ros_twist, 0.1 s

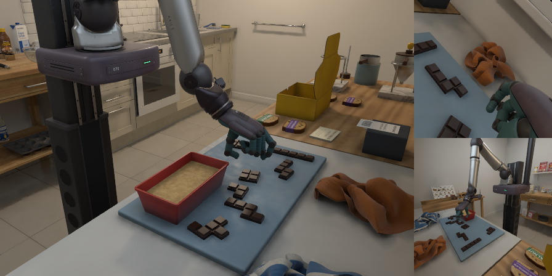R 551 20 74, 10 3 -99, 95 30 10, 33, tips 15 14 110, 16 80 110, 6 44 74, -10 40 66, -21 39 59. Base. Camera 869 -644 450, -51 76 -40, 83 56 1

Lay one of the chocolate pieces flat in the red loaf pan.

twist: {linear: {x: -0.009, y: 0.042, z: -0.066}, angular: {x: -0.07, y: 0.18, z: -0.01}}
gripper: {position: 0.034}
thumb: {thumb_x: 0.000, thumb_y: 0.000, thumb_z: 0.000}
index: {index_x: 0.000, index_y: 0.000, index_z: 0.000}
middle: {middle_x: 0.000, middle_y: 0.000, middle_z: 0.000}
ring: {ring_x: 0.000, ring_y: 0.000, ring_z: 0.000}
little: {little_x: 0.000, little_y: 0.000, little_z: 0.000}
cmd_vel: {linear: {x: 0.000, y: 0.000}, angular: {z: 0.00}}
